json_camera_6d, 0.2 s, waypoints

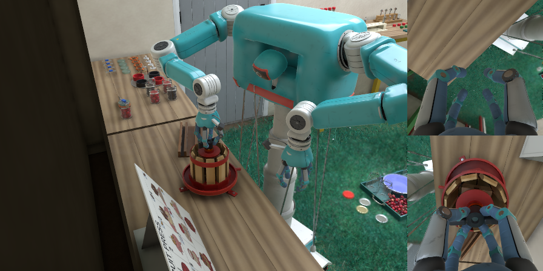R 17 22 1197, 3 84 53, -96 -12 25, 23, tips 0 -20 122, 20 0 123, 0 16 123, -16 0 123. L 262 134 982, 3 85 53, -35 -49 80, 44, tips 0 29 123, 28 0 123, 0 -29 123, -28 0 123. Base. Camera 1664, -3 -85 -53
{"right": {"position": [0.017, 0.022, 1.197], "rotation": [-0.280, 0.521, -0.806, -0.959, -0.123, 0.253], "gripper": 0.023, "thumb": [0.000, -0.020, 0.122], "index": [0.020, 0.000, 0.123], "middle": [0.000, 0.016, 0.123], "ring": [-0.016, 0.000, 0.123]}, "left": {"position": [0.262, 0.134, 0.982], "rotation": [-0.936, 0.206, -0.284, -0.350, -0.485, 0.801], "gripper": 0.044, "thumb": [0.000, 0.029, 0.123], "index": [0.028, 0.000, 0.123], "middle": [0.000, -0.029, 0.123], "ring": [-0.028, 0.000, 0.123]}, "base": [0.000, 0.000, 0.000]}

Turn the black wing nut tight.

{"right": {"position": [0.017, 0.022, 1.195], "rotation": [-0.685, 0.409, -0.603, -0.728, -0.346, 0.592], "gripper": 0.008, "thumb": [0.000, -0.002, 0.111], "index": [-0.014, 0.000, 0.101], "middle": [0.000, -0.013, 0.103], "ring": [0.013, 0.000, 0.103]}, "left": {"position": [0.262, 0.134, 0.981], "rotation": [-0.941, 0.198, -0.274, -0.338, -0.485, 0.807], "gripper": 0.043, "thumb": [0.000, 0.029, 0.123], "index": [0.028, 0.000, 0.123], "middle": [0.000, -0.029, 0.123], "ring": [-0.028, 0.000, 0.123]}, "base": [0.000, 0.000, 0.000]}
